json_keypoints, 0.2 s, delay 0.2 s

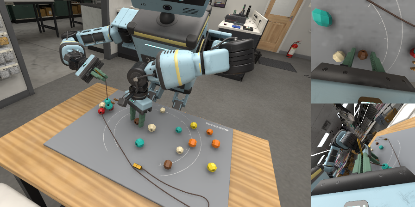R 475 -108 160, 28 96 1, 74 -22 -64, 4. L 486 60 19, -1 1 -100, -38 -93 0, 45. Base. Camera 961 307 475, -78 -29 -56, -42 90 11
{"right": {"points": [441.4, -222.6, 159.8, 466.8, -105.0, 168.0, 484.2, -110.1, 153.0]}, "left": {"points": [486.7, 59.3, 139.1, 473.6, 30.2, 19.0, 498.1, 90.0, 19.3]}, "base": [0.0, 0.0, 0.000]}

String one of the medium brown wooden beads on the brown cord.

{"right": {"points": [441.5, -222.5, 159.7, 468.2, -105.3, 166.9, 483.3, -109.7, 153.9]}, "left": {"points": [487.0, 59.4, 137.0, 482.4, 50.9, 17.0, 489.9, 69.4, 17.1]}, "base": [0.1, 0.0, 0.000]}
